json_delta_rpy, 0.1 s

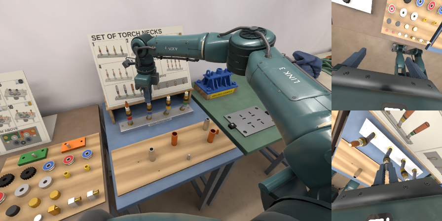R 580 -167 958, 0 0 -100, 79 -62 0, 11. L 314 364 1067, 0 0 -100, 0 -100 0, 110. Base. Head -24 41. Camera 106 -34 1315, 69 -31 -65, -41 -91 0

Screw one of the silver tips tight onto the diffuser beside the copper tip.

{"right": {"position": {"x": -0.6, "y": 0.3, "z": -0.1}, "rotation": {"roll": -0.1, "pitch": -0.2, "yaw": 12.4}, "grip": 0.23}}
